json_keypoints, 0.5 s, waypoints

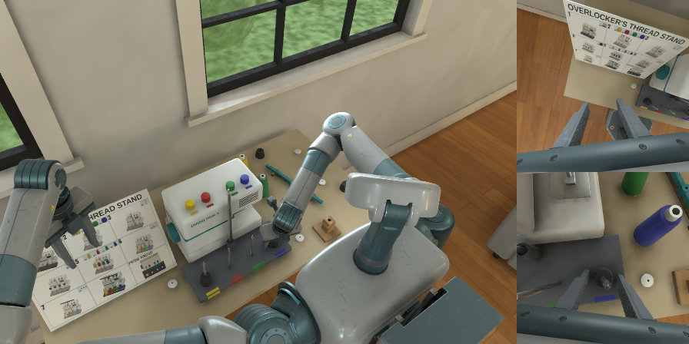R 444 -73 46, 30 -8 -95, -26 -97 0, 58. L 484 480 403, 0 0 -100, 41 -91 0, 58. Base. Camera -146 424 1204, 56 -40 -72, -56 -83 3
{"right": {"points": [407.6, -62.8, 160.4, 453.8, -34.7, 46.3, 433.6, -110.6, 46.5]}, "left": {"points": [483.5, 479.4, 522.8, 499.9, 444.2, 402.8, 467.8, 514.9, 402.8]}, "base": [0.0, 0.0, 0.000]}

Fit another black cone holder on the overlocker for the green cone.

{"right": {"points": [426.6, -75.8, 272.0, 471.7, -47.5, 157.5, 450.9, -123.1, 157.5]}, "left": {"points": [483.6, 479.4, 522.7, 500.0, 444.3, 402.7, 467.9, 515.0, 402.8]}}
